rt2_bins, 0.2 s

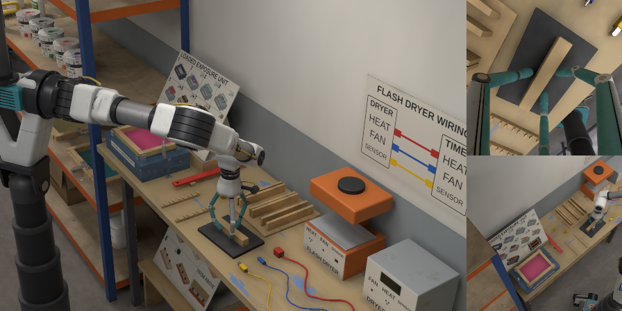R 236 -578 34, 0 0 -100, -87 49 0, 46, tips 0 -30 200, 25 15 199, -25 14 199. Base. Camera -1400 -1221 1331, 81 31 -50, 37 -93 1

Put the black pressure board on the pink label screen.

0 129 128 128 128 128 128 188 128 128 128 128 128 128 128 128 128 128 128 128
